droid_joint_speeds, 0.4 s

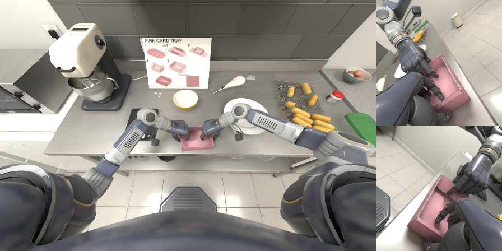R joints 52 65 -106 88 101 -54 -67, 411 -107 15, 0 3 -100, -7 100 3, 23, tips 24 18 124, 21 71 125, 5 40 63, -10 38 59, -21 38 54. L joints 48 30 -77 94 65 -74 -56, 400 27 29, 1 -12 -99, -7 99 -13, 10, tips 22 -28 125, 21 -64 125, 5 -40 64, -9 -38 59, -20 -38 55. Torso joints 694. Base. Head 0 58. Camera 101 -1 640, 53 0 -85, 0 -100 0

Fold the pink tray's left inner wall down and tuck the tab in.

[0.00, 0.00, 0.00, 0.00, 0.00, 0.00, 0.00, 0.67, 0.001, -0.013, 0.003, 0.003, 0.025, 0.002, 0.000, 0.000, 0.000, 0.000, 0.000, 0.000, 0.000, 0.000, 0.000, 0.04, -0.01, -0.01, 0.00, 0.00, -0.01, -0.03, 1.00, -0.011, -0.040, -0.012, -0.012, 0.027, -0.012, 0.001, -0.009, 0.022, -0.001, -0.005, 0.016, -0.003, -0.003, 0.010, 0.000, 0.000, 0.000, 0.000, 0.00, 0.00]
